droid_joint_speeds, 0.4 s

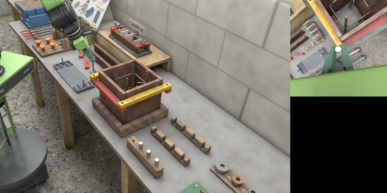R joints 1 14 135 63 16 -93, 638 55 271, 38 25 -89, 55 -83 0, 16. Torso joints 623. Base. Camera 1168 -975 950, -21 77 -61, 95 30 5

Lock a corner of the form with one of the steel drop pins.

[0.00, 0.06, 0.03, 0.21, -0.03, -0.24, 1.00, 0.000, 0.000, 0.000, 0.000]
